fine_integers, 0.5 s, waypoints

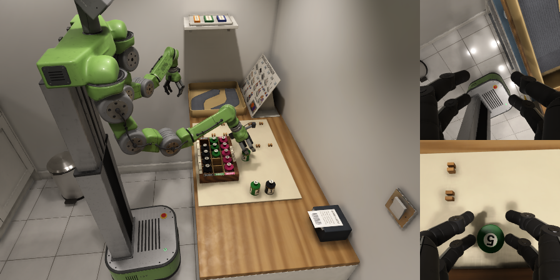R 655 -28 90, 49 -3 -87, -8 -100 0, 41, tips 18 -28 147, 18 29 147, -18 29 147, -18 -29 147. L 310 524 137, 0 -1 -100, 85 -52 0, 54, tips 18 35 147, 18 -35 146, -18 -35 146, -18 35 147. Base. Camera 277 -1020 992, 13 76 -63, 99 -17 0
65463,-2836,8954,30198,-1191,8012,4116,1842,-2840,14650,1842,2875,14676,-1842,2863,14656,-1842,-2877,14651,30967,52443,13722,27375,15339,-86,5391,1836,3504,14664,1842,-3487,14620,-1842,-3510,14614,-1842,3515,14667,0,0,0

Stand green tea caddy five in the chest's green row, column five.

65448,-2804,8578,30197,-1185,8032,1711,1842,-1650,14450,1842,1435,14380,-1842,1393,14398,-1842,-1471,14362,30957,52468,13701,27374,15338,-77,5412,1836,3430,14656,1842,-3508,14619,-1842,-3481,14524,-1842,3413,14514,9,-11,5
